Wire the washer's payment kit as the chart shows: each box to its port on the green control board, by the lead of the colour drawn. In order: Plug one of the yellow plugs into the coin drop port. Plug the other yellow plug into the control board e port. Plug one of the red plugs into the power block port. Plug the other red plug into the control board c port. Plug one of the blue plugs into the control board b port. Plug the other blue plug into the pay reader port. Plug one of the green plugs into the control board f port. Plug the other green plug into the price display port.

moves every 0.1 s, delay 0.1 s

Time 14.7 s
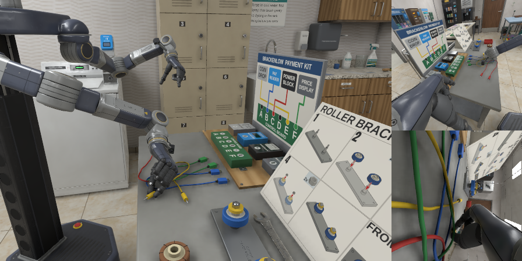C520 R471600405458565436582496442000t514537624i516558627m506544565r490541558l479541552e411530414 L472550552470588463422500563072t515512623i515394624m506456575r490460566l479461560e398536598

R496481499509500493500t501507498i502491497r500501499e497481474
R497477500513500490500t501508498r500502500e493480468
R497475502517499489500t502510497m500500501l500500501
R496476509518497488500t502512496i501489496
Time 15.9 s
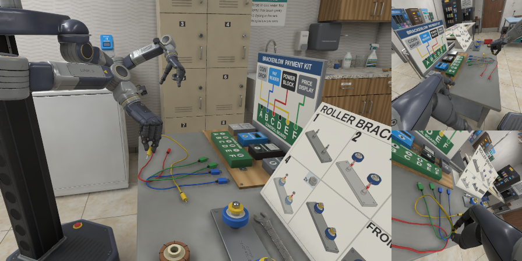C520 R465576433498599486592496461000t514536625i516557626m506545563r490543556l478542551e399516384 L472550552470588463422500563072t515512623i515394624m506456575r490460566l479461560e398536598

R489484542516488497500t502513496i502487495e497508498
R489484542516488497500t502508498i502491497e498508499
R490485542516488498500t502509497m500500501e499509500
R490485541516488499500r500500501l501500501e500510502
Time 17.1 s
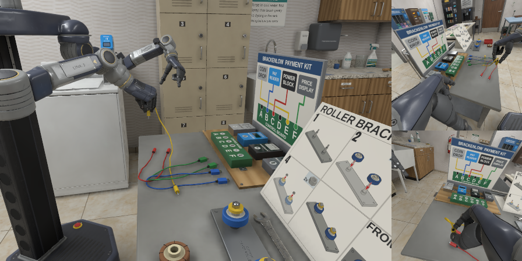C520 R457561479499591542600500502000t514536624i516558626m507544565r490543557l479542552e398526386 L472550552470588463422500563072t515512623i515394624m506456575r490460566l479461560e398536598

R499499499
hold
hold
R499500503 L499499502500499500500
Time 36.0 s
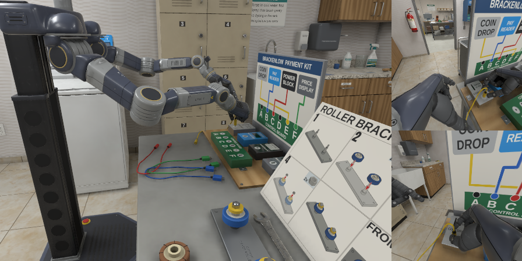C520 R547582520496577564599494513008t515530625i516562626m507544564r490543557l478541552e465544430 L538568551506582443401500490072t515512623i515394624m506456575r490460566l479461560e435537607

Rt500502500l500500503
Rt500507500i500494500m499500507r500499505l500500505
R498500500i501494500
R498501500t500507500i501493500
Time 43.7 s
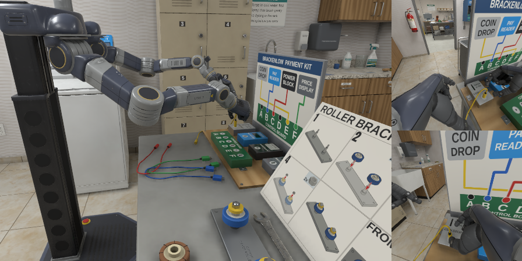C520 R547578516497577564599494513015t515526624i515568625m507544574r490540566l478539559e464543427 L538568551506582443401500490072t515512623i515394624m506456575r490460566l479461560e435537607

R497466491e503483491 L496499500
R493465492499499500500e503481490 L492498500
R482470492498497500500e499485486 L481496502501501500500e490498511
R470478491496495501500 L468493502502502500500
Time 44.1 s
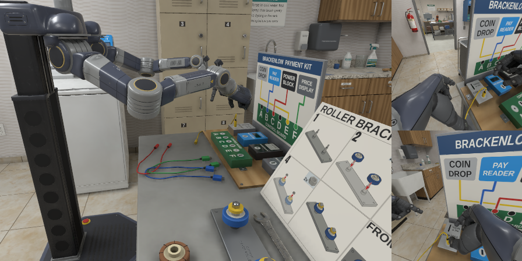C520 R545564512496578563599494514015t515526624i515568625m507544574r490540566l478539559e464537422 L536568551506582443400500490072t515512623i515394624m506456575r490460566l479461560e434537608

R457487489495494501500 L455489504503502500500
R448493488494493500500e483496474 L445489504504503501500e467500525
R443497487493492500500e482494474 L441488504504503501500e464498524
R443498488492491501500e482494477 L441488504504503501500e463499521
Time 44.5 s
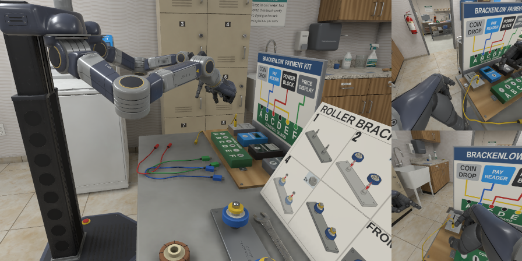C520 R526559507491582556597495523015t515526624i515568625m507544574r490540566l478539559e459534411 L515564554504585447400500493072t515512623i515394624m506456575r490460566l479461560e423537618

R446499489493491501500e483495480 L444489504504503501500e464499517
R452498489494492500500e484494483 L449490503504503501500e468498514
R464499492495494500500 L461492502e475497510
R476499495496496501500 L475495502502502501500
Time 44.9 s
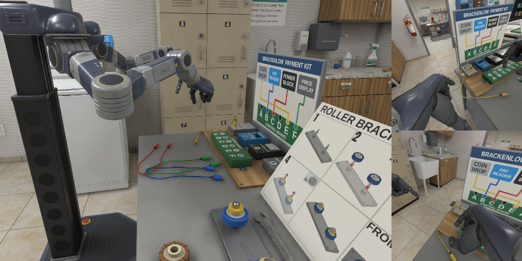C520 R503558502485587546594498534015t515526624i515568625m507544574r490540566l478539559e450531402 L492559556502588452400501496072t515512623i515394624m506456575r490460566l479461560e406537626

R488500498 L488498501
hold
R499500500
hold
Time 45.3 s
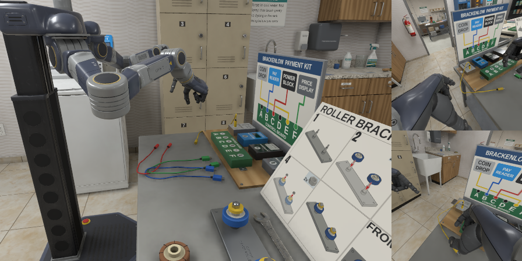C520 R499558501483588543593500536015t515526624i515568625m507544574r490540566l478539559e448530400 L488559556501588453400500498072t515512623i515394624m506456575r490460566l479461560e402536628

B499501500
B495509499
B489521498
B483532497
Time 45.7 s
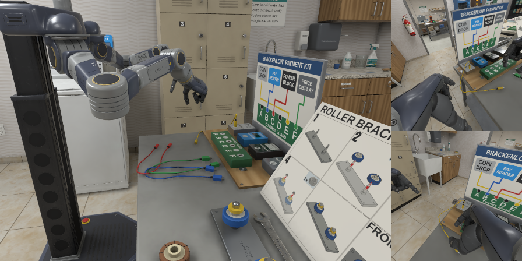C520 R498559502483588544593500536015t515526624i515568625m507544574r490540566l478539559e447530401 L487559557501589454400500498072t515512623i515394624m506456575r490460566l479461560e401536629

B482534497
B485527498
B493513499
hold
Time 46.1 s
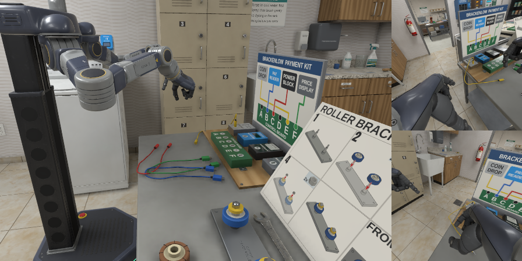C520 R486557515484589543593500536015t515526624i515568625m507544574r490540566l478539559e437530412 L476558571501588453400500499072t515512623i515394624m506456575r490460566l479461560e392536641

hold
hold
hold
hold
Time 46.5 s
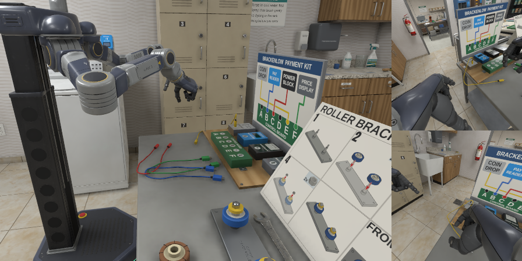C520 R489559512483588544594501535015t515526624i515568625m507544574r490540566l478539559e436530412 L479559567500589454400500499072t515512623i515394624m506456575r490460566l479461560e393536641

hold
hold
hold
hold
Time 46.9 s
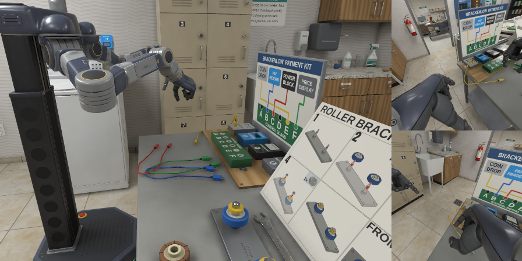C520 R488558513483588543594500535015t515526624i515568625m507544574r490540566l478539559e436530412 L478559569501588453400500499072t515512623i515394624m506456575r490460566l479461560e392536641

R499501499497501499500t500501500i500498500
R500503499494503498500t500504499i500496499
R502507498490505496500t500501500i500499500
R505510496486507495500t500504499i500497499
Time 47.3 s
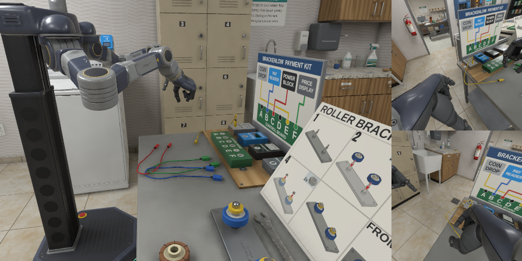C520 R489560512486591538595501532011t515528624i515565625m507543574r490540566l478539559e438528413 L478558568500588453400500499072t515512623i515394624m506456575r490460566l479461560e392536641

R507513494481509494500t501507499i501493499m500500497r500500498l501501498
R507515494478510494500t501500500i500499500m499500500r500500501l501500500e528475525
R508516495476511494500t500496501i499503501r500500501e531476532
R509516495476511495500i499505501m500500502e530480537
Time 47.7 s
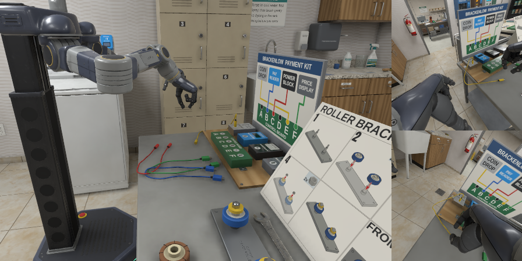C520 R493566509497599511598501519007t516531623i516562625m506543573r490540565l479539558e447520419 L478559568500588453400500499072t515512623i515394624m506456575r490460566l479461560e392536641

R510516494476511496500l500500501e528485542
R510517493475511497500e526488547
R510518494475511499500e523492549
R510518495476511499500
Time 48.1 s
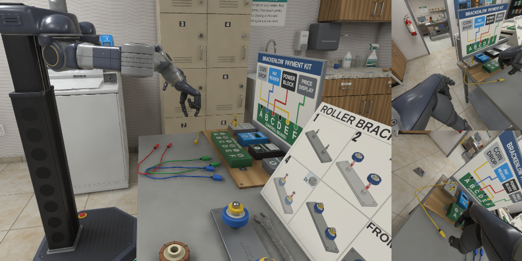C520 R497574504500597475600500502012t515527624i515566625m506544574r490540566l479539560e459513436 L478559569500588453400500499072t515512623i515394624m506456575r490460566l479461560e392536641

R509519495477510500500
R508521495478509501500
R506524496480507502500
R504525497483504502500
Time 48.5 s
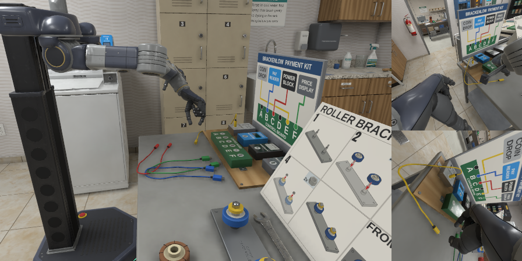C520 R501582501493583444599500487012t515527624i515566625m506544574r490540566l479539560e466515457 L478559569500588453400500499072t515512623i515394624m506456575r490460566l479461560e393536641

R502524498487502501500e500514530
R500522499490501500500e498513524
R499516500494500500500e498511516
R499511500497500501500e499506511
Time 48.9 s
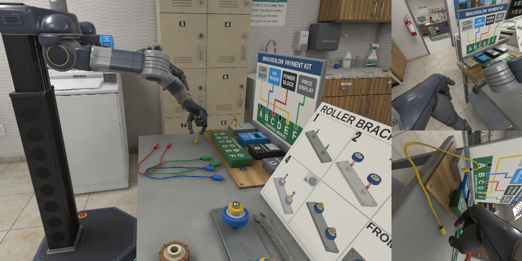C520 R502592500489570430599500484012t515527624i515566625m506544574r490540566l479539560e466521470 L478558569501588453400500499072t515512623i515394624m506456575r490460566l479461560e392536641

Re500502506
hold
R499499499500499499500
hold
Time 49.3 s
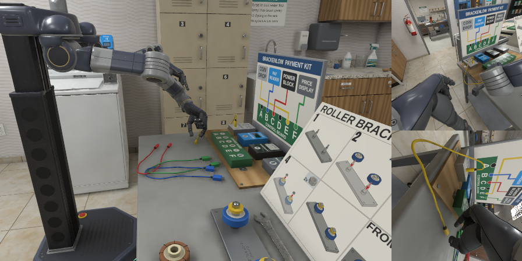C520 R502594501488569429599500484012t515527624i515566625m506544574r490540566l479539560e466522473 L478559569500588453400500499072t515512623i515394624m506456575r490460566l479461560e392536641

R499500499500500500500
hold
hold
R499505499498500499500
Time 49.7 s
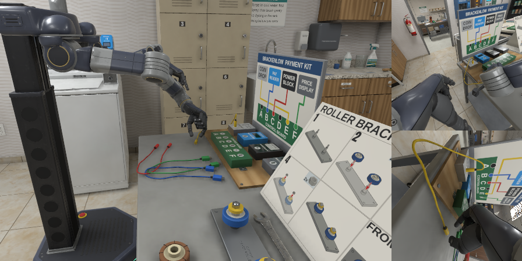C520 R502594501489569428599500484012t515527624i515566625m506544574r490540566l479539560e466522473 L478559569500588453400500499072t515512623i515394624m506456575r490460566l479461560e392536641

R499510499496499497500
R499513499496499497500
R498513499497500498500
R499511499499500499500
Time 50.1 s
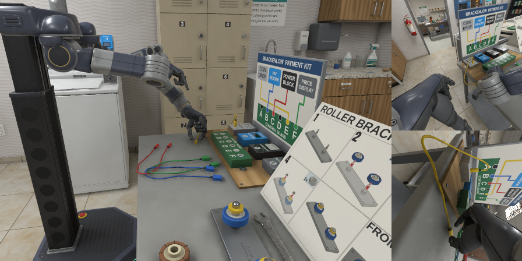C520 R502598500491565425599496485012t515527624i515566625m506544574r490540566l479539560e465525476 L478559569500588453400500499072t515512623i515394624m506456575r490460566l479461560e392536641

R499509499
hold
R499503498
Rt504500501
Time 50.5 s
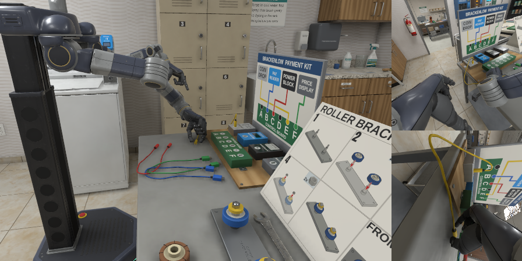C520 R502601501492565424599495485012t512527624i515566625m507544574r490540566l479539560e465528477 L477559569501588453400500499072t515512623i515394624m506456575r490460566l479461560e392536641

hold
Rt504504500i500496500
Rt504506500i501495500
Rt503506500
Rt503506500i501493500
Rt503506500
Rt503506500i501492500
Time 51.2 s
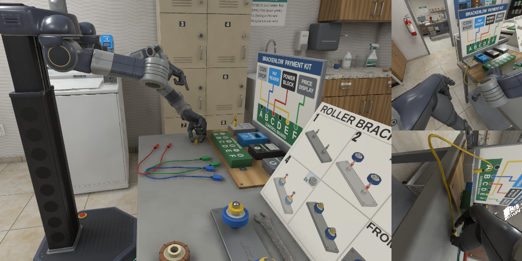C520 R503601501492565424599495485007t512531625i515564626m507543574r490540566l479539560e465528477 L478559569501588453400500499072t515512623i515394624m506456575r490460566l479461560e393536641

Rt502506500i501490499
Rt502506500i501489499
Rt502506500i502488498
Rt503505498i502489497
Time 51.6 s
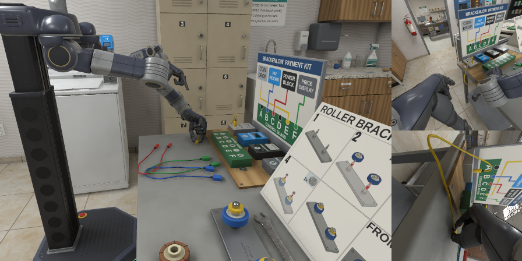C520 R503600501492565424599494485001t513537625i515561628m506543574r490540566l479539560e465528478 L478559569501588453400500499072t515512623i515394624m506456575r490460566l479461560e393536641

Rt503510496i503484495m500500497r500500498l500501498
Rt504515494i504479492r500500497l501500497
Rm500500497r500500497l501500497
Rt503515495i504478492m500500497r500500497l501501497
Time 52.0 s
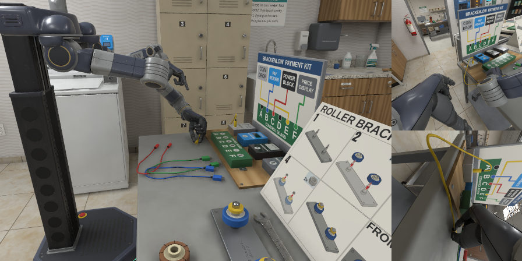C520 R503600500492565424599494485000t514538624i515560627m506544572r490540564l479539558e465528477 L478559569501588453400500499072t515512623i515394624m506456575r490460566l479461560e393536641

Rm500500497r500500497l501500497
Rm500500497r500500497l500500498
Rm500500497r500500497l500500498
hold
